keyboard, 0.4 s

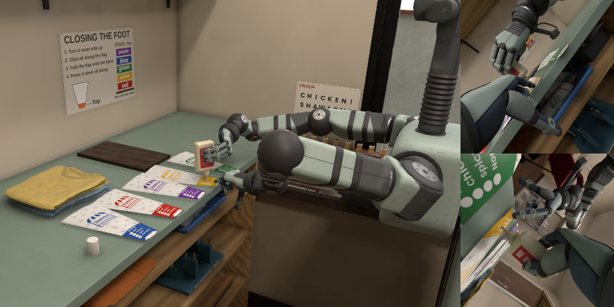R -55 451 1171, -84 25 -49, 50 -2 -87, 23, tips 13 18 105, 17 54 106, 4 53 105, -11 53 103. L 16 549 1130, -37 86 34, 63 51 -59, 62, tips 12 10 103, 12 -91 103, 5 -37 63, -9 -34 55. Base. Camera 1331, 2 35 94, 100 -4 0

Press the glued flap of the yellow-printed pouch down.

R> x15 L> d4 r13 s12 x1 index 0 1 0
